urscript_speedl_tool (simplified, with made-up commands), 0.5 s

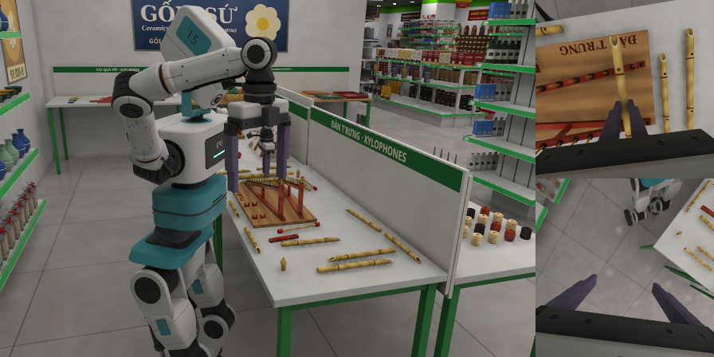R -14 292 878, 0 100 0, 73 0 69, 128. L 4 651 2039, 0 100 0, -28 0 96, 17. Base. Camera 739, 1 31 95, 100 -2 0

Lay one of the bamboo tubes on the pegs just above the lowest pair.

right: speedl(in_tool([0.000, 0.000, 0.000, 0.00, 0.00, 0.00]), a=5)
right: rq_move(0)
left: speedl(in_tool([0.001, -0.001, 0.033, 0.00, 0.00, 0.00]), a=5)
left: rq_move(254)
set_base([0.000, 0.000, 0.000])
